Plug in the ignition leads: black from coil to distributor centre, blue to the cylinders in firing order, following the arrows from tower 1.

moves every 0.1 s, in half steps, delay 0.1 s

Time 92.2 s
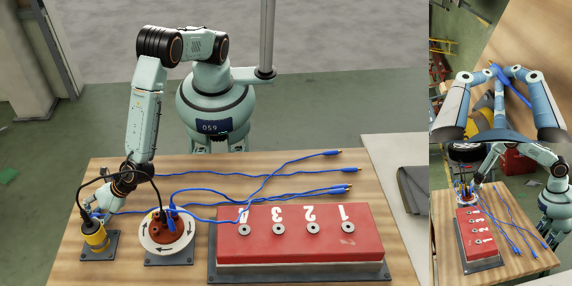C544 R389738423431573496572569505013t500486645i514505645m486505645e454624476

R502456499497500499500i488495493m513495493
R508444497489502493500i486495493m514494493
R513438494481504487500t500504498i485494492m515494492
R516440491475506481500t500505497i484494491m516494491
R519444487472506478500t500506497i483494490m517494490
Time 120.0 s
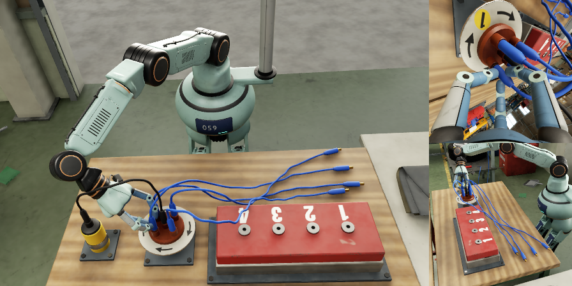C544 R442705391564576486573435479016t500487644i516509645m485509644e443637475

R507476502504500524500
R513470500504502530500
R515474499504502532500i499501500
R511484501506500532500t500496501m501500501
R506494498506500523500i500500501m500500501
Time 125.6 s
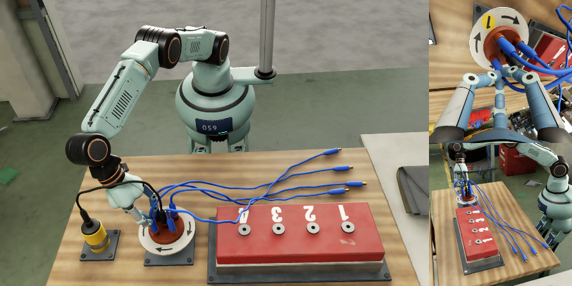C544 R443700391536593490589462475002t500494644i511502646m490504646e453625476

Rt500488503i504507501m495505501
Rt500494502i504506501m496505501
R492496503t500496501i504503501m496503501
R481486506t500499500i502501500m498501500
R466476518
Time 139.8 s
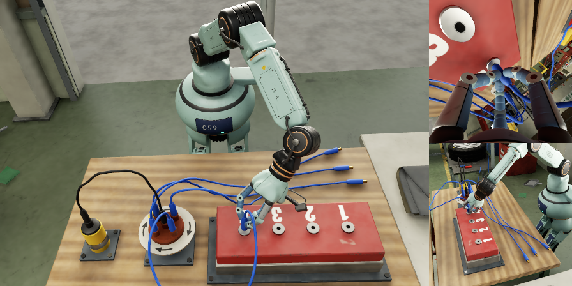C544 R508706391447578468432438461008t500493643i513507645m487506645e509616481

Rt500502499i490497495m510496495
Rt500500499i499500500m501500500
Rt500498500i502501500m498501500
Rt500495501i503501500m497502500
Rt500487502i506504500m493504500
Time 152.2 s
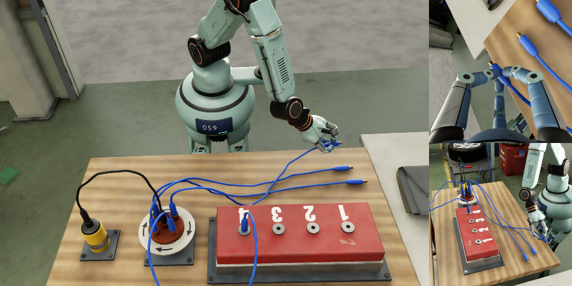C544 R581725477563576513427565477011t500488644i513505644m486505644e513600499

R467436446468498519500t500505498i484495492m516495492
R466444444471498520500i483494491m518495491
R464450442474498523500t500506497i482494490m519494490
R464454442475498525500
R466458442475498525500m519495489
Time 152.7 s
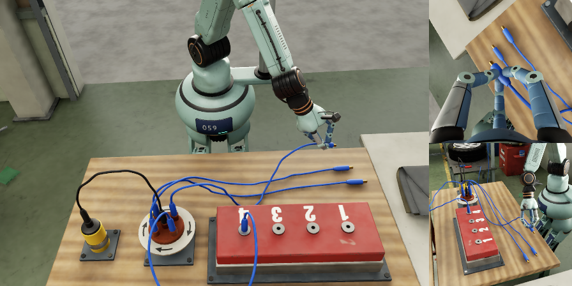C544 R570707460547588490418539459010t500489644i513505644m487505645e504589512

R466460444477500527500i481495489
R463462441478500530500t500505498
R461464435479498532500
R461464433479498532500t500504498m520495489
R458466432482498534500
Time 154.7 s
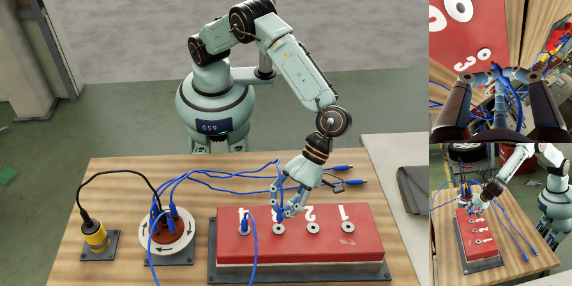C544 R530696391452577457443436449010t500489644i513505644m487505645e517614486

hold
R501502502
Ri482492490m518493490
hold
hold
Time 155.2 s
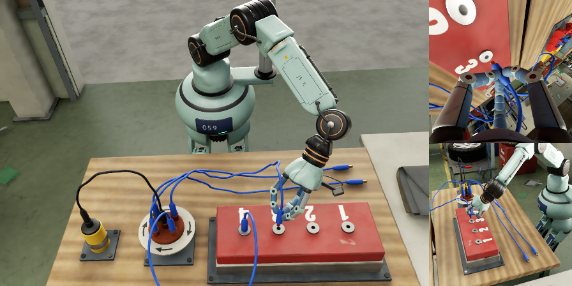C544 R530699391452577457443436449008t500492643i513505645m487505645e518615485

R507502502504500492500
R512504504508500487500
R509508501508498491500
R502514499
R496514499502500499500
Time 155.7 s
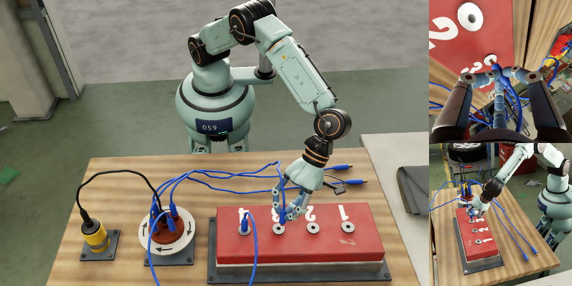C544 R532700391457581460440441446008t500492643i513505645m487505645e517615485

R494512500
R489512499
R487512498
R491510499
R500506500
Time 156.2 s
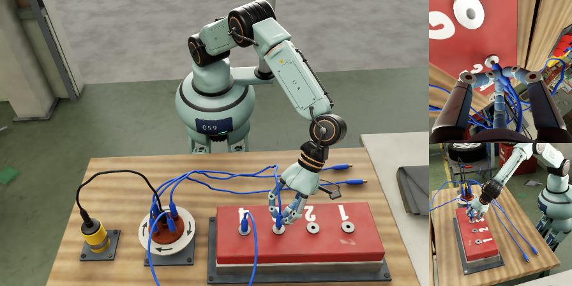C544 R529704391457581461439442446008t500492643i513505645m487505645e516616484

R502506499
R502508499
R503508501
R504508501
R502508499m518492490
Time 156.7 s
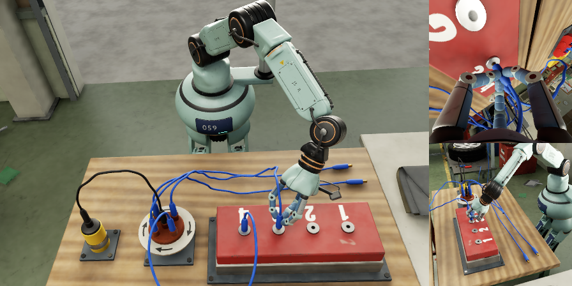C544 R530705391457581461439442446008t500493643i513505645m487505645e516617484

R499508498
hold
hold
R497508499
R495510497
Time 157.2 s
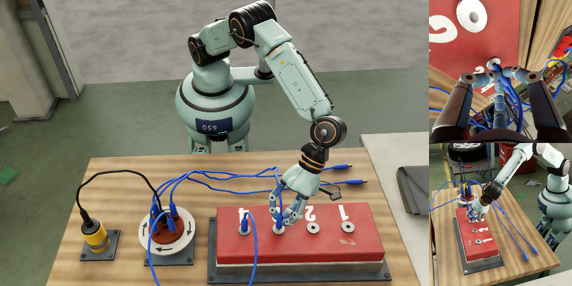C544 R530705391457581461439442446007t500493643i513505645m487505645e517617484

R499510498
R504508499
hold
R499508498
hold
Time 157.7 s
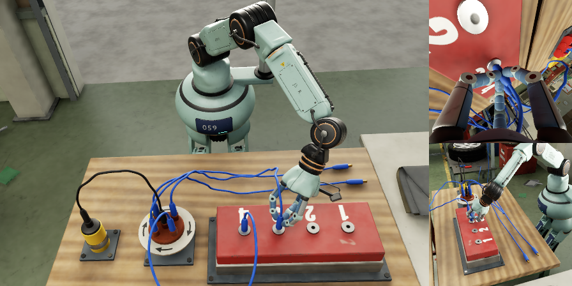C544 R530706391457581461439442446007t500493643i513505645m487505645e517618483

R497506499
hold
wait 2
Rt500501499i488496494m512496494
Rt500491502i499502499m501502499
Rt500484504i507507501m493506501
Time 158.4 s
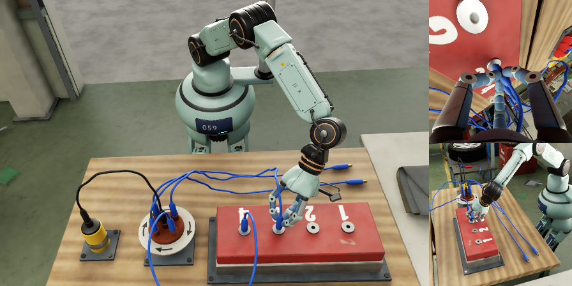C544 R530706391457581461439442446008t500492643i513505645m487505645e517617483

Rt500483504i508507502m492507502
Rt500490502i508507502m492507502
R500500500t500497501i504503501m496503501
Ri501501500m499501500
R500500500499500498500
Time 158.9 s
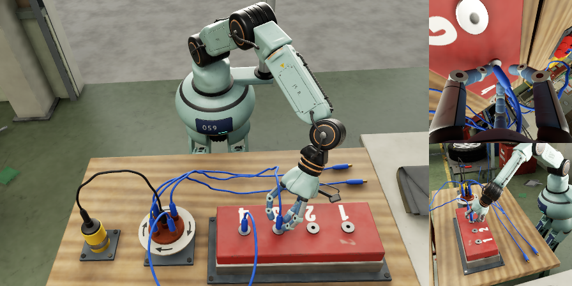C544 R530707391457581461439442446034t500475647i522513647m478513647e517618483

R498492501504500494500i499499500
R495482504509500491500
R494474500514500485500
R492472496517500482500m501499500
R494480494517498482500
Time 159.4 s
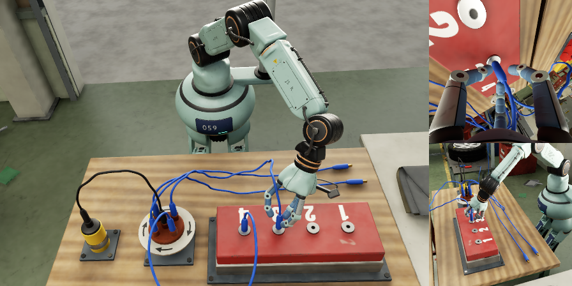C544 R529703391464588468435452442033t500476647i521512647m478513647e514616483

R496490495514498485500
R499498498508500491500
hold
R500500500
Rt500506500i495497500m505498500
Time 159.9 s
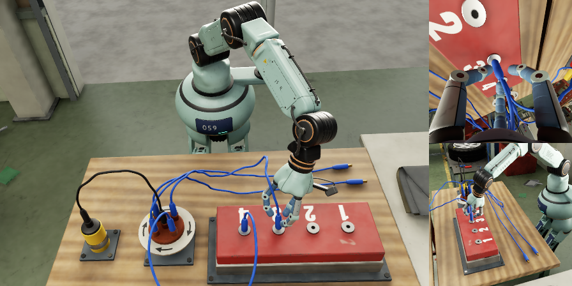C544 R529701390472593474431462438032t500476647i521512647m479512647e511616482

hold
Rt500506500i495497500m505498500
Rt500506500i495497500m505497500
Rt500506500i495497500m504497500
Rt500506500i495497500m505497500
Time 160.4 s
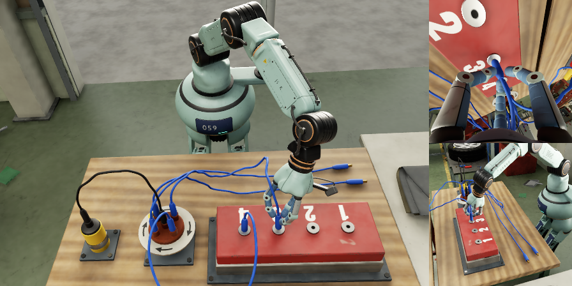C544 R529701390472593474431462438019t500483647i515509647m485509647e511616482

Rt500506500i495497500m501499500
Rt500501499i495497499
Rt500506497i493496496m508495496
Rt500516491i481489487m521488487
Rt500522488i475486481m527484481
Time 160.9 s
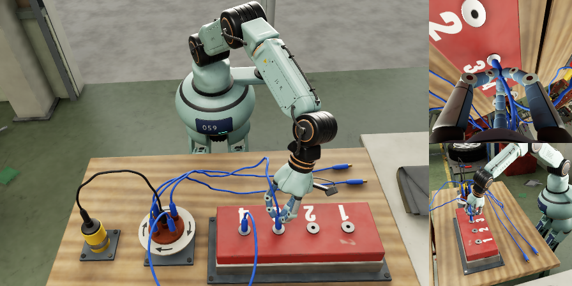C544 R529701390472593474431462438009t500489647i510505647m487508647e511616482

hold
Rt500518489m526485482
Rt500517489i475486481m527486481
Rt500515491i476487483m525487483
hold
R502502499
R506504500
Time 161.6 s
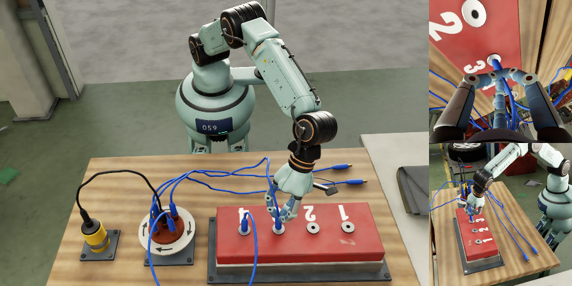C544 R529701390472593474431462438003t500495645i509505646m488506647e511616482

R507506502t500516490i475486481m527486481
R504510501t500518488i472485478m530484478
R502516499t500520486i470483474m532483474
R502522499t500521485i468482472m533482472
R500526500
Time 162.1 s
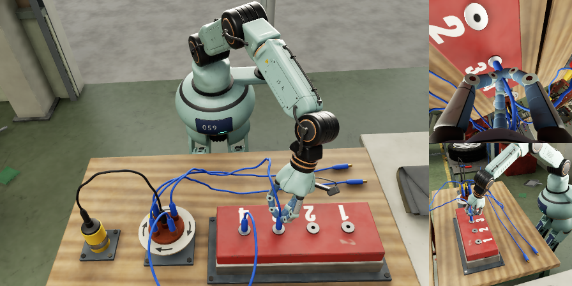C544 R530702391472592474431462438002t500496644i509505646m488506646e511616482

R499530498m533482473
R497528497
R496526499
R497528499
R499528498
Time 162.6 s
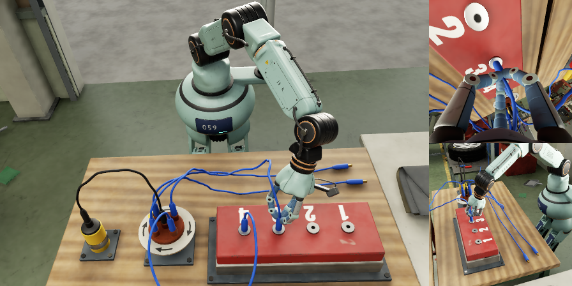C544 R530703391472592473431461438002t500497643i509506646m488507646e512617482

R501528497
R504526499
R501518497
R499508498
R499502498
R499498498
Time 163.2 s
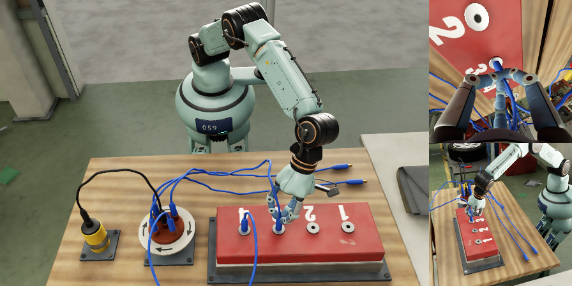C544 R530703391472592474431462438002t500497643i509505646m488507646e512617482

hold
Rt500517488i471483475m531483476
Rt500512493i476487483m525487483
hold
R500500500i477488483
Rt500506496i483491488m519491488
Rt500495500i495499496m507498496
Rt500487503i504505500m498503500
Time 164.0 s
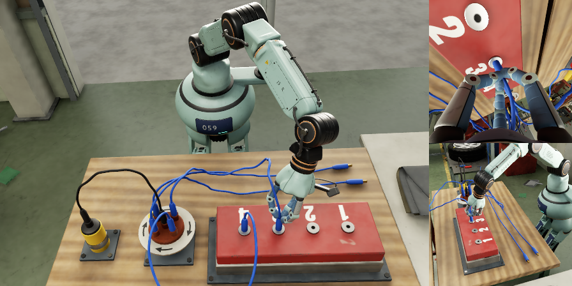C544 R530702391472593474431462438001t500497643i509502646m488505646e511617482

Rt500486503i506507501m497504500
Ri506507502
R502498499t500493501i507506501m495505500
R503484503i505503500m494505500
R509470508
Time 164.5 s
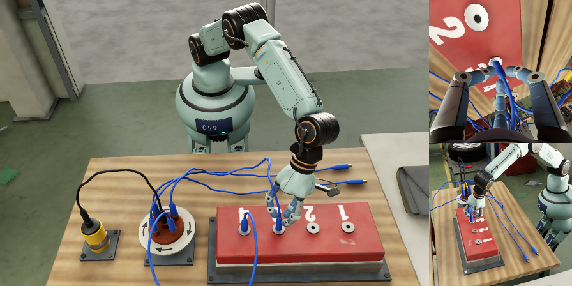C544 R530702391472593474431462438023t500481646i517510647m484510646e511617482

R522462516i501500500m496503501
R540462527499502496500
R562480540497508484500
R574504551496512474500t500497500i502501500m497502500
R577516559496514468500m499500500
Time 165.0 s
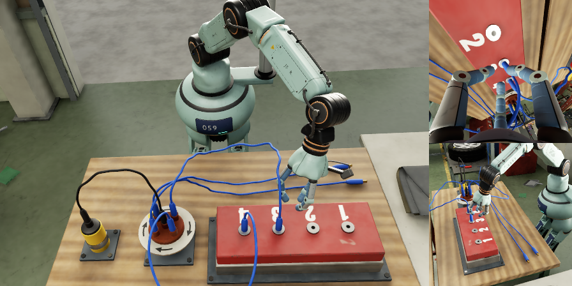C544 R541695398479594474426467441029t500479647i519511646m479513647e513611487

R571520561497514465500t500497500m500499500
R565522563499514465500
R559522565501514464500m501499500
R554522566503514463500
R548524568507512464500
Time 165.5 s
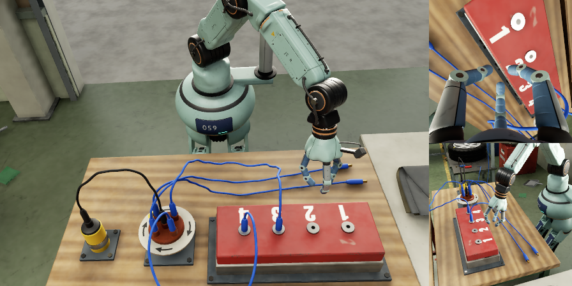C544 R560700415506596473412492453033t500476647i520512646m478513647e512602496

R544526570509510463500
R542524568511510465500
R537526568516510465500
R535528568518510465500
R530530566518510466500
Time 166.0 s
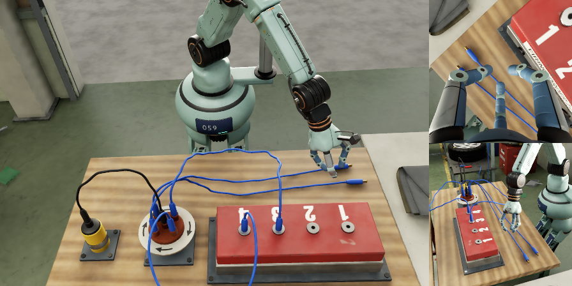C544 R573707434534592480410526464033t500476647i520512646m479512647e510596502

R528530566521508468500
R528532565523506469500
R525536563524506471500
R523544558527506472500
R522550554527506474500
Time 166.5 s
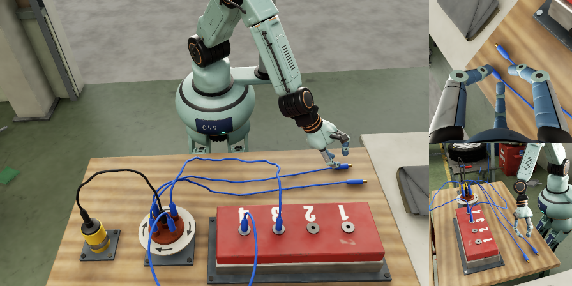C544 R580716453557582494419555480033t500476647i520512646m479512647e510597501

R520554542525506479500
R518554528518504485500
R515548514512502492500
R510536505
R504518501
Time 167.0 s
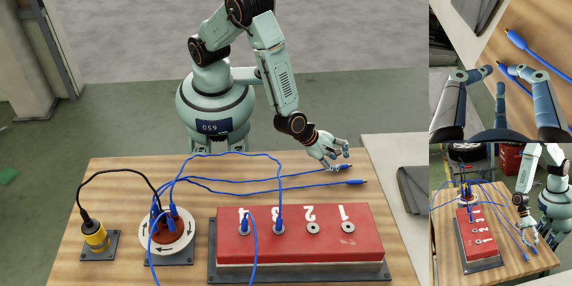C544 R585730462568573505427568493033t500476647i520512646m479512647e515607492

hold
R500500500
hold
Rt500503500i498499500m503498500
R506510504500502500500t500504499i496498499m505497498
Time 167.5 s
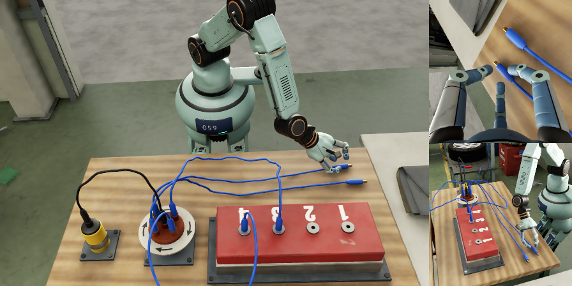C544 R585731462568573505427568493033t500476647i520512646m479512647e516608491

R510524511502502499500t500502500i498499500m502499500
R509528509502502499500t500505498i494497497m506496497
R505524503t500501501i499499501m501499501
R501520502t500504501i498499501m503498501
R500518500t500503501i499499501m502499501
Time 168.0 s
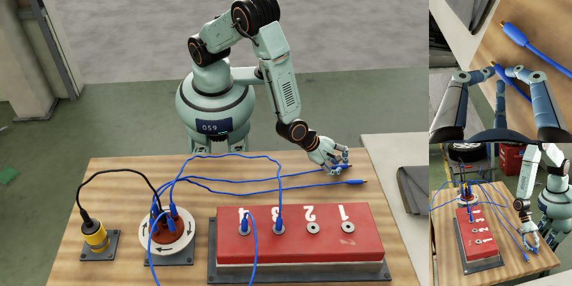C544 R587737463568573505427568495022t500481646i516509646m484509646e519612489

R500514500t500505500i497499501m504499501
R500512500t500506500i501503501m500503501
R502512499t500503499i498503500m503502500
Rt500509495i491499496m510499495
Rt500506496i494501498m507501497
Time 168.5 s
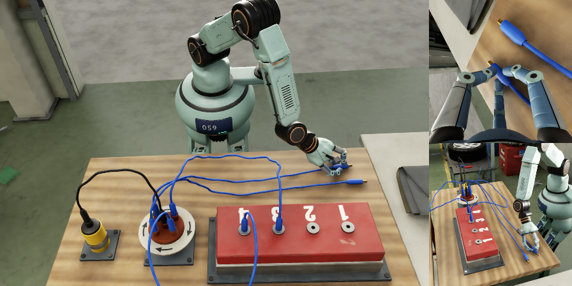C544 R587738463568573505427569495015t500484648i515505645m486504646e519613488

Rm506501498
Ri494501499m507501498
Rt500507497i493501498m508501498
Rt500508496i492500497m509500497
R501502502t500509496i491500497m510499496
R501492502t500510495i490499496m511499495
R500476500i489498495m512497495
R499460496498500501500t500506497i487495493m514495493
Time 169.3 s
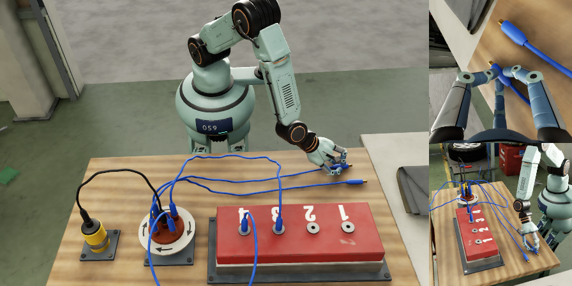C544 R587737464568573505427568495011t500489644i514506645m487505645e519613488

R494448483491498505500i485494492m515494492
R491440472485496511500t500505498i484494491m517494491
R487440462478496518500i483493490m518493490
R486444458474496523500t500506497i482493489m519493489
R485448456475496525500i481493489
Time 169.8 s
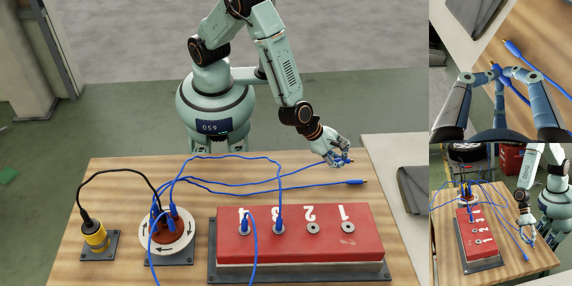C544 R584722456561579496421559484010t500490644i514505645m487505645e514602496

R485452456475494525500
R484458459478494524500t500506498i481494489m520494489
R483464461480496523500
R483466461480496523500i480494489
R484466459481496525500m520494488
